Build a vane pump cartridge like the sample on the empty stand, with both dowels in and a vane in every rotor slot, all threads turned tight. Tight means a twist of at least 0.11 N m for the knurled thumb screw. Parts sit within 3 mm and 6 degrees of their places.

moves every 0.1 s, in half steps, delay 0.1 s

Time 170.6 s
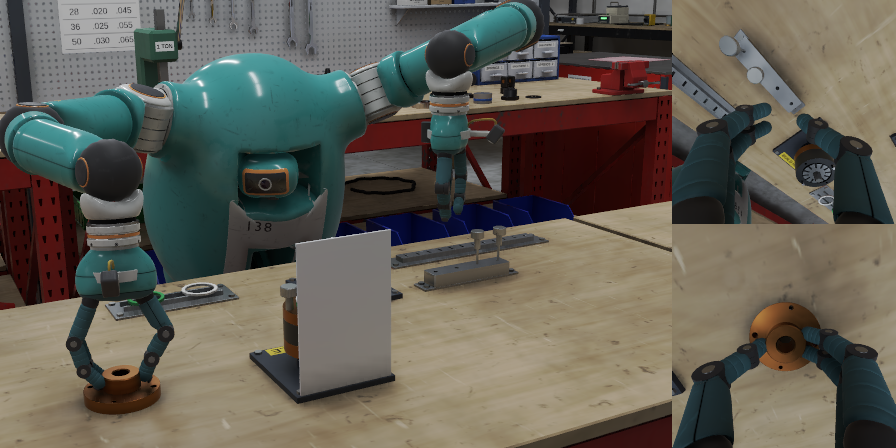C515 R438606492503599486402500480035t500475645i512527646m488526646e395547562 L546582592500600500487500401027t500523645i512478647m488478647e582515659

L551508523502414500500
L538520517500436500500
L524528509500462500500
L512522504500482500500
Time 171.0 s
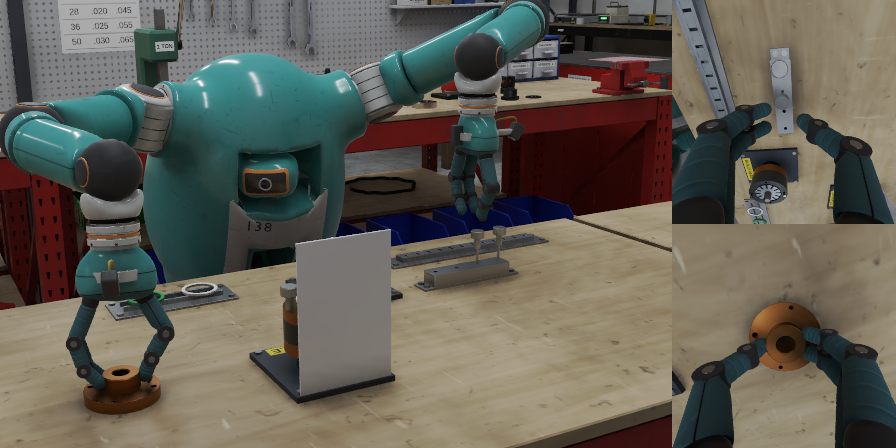C515 R438606492503599486402500480034t500475645i512527646m488526646e395547562 L556585596500600500540500408027t500523645i512478647m488478647e586516664

hold
hold
hold
R500482500
R502462504
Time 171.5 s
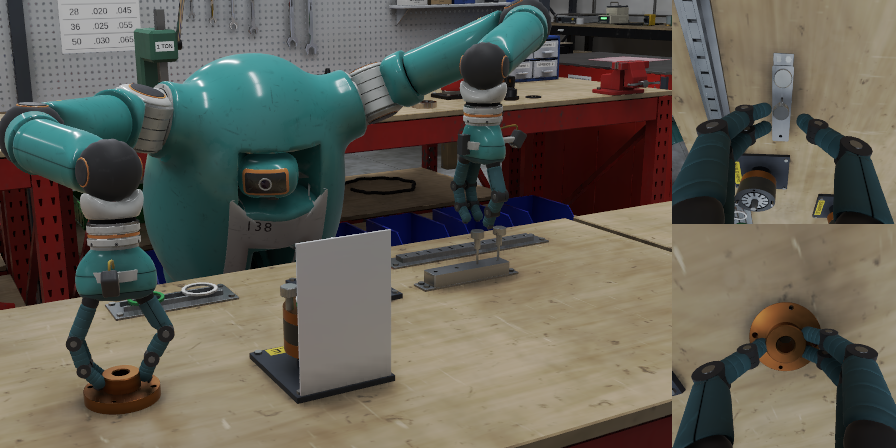C515 R438605492503599486402500480035t500475645i512527646m488526646e395547562 L557587597500600500545500410027t500523645i512478647m488478647e586517665

R512436516498506498500
R527416535498512498500
R542420559500518500500 L500500504
R554436575500524500500
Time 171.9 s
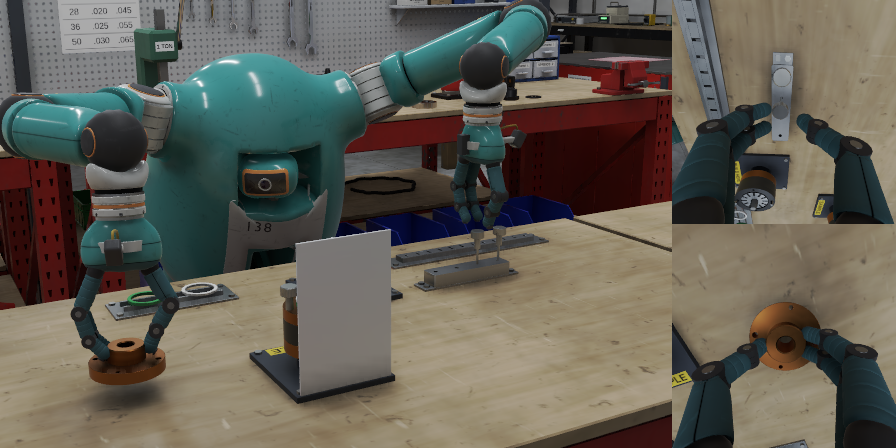C515 R442593497502599485401500486035t500475645i512527646m488526646e393541563 L557587596500600500544500410027t500523645i512478647m488478647e586517665

R558454582500528500500
R560458586500530500500
R563466590500530500500
R567470590500530498500e522482497
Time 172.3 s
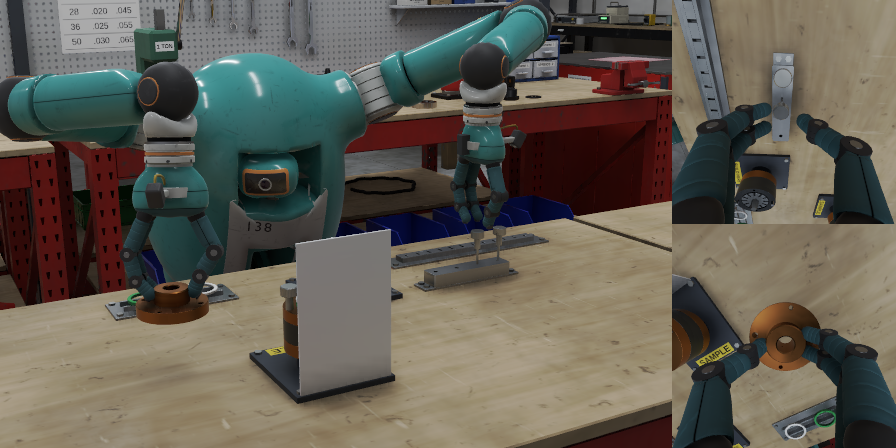C515 R454584515499599485400500506035t500475645i512527646m488526646e393537564 L557587596500600500544500410027t500523645i512478647m488478647e586517665

R565474590502530498500e528478497
R565474590502530500500
R565478590500530500500
R565480590500530500500
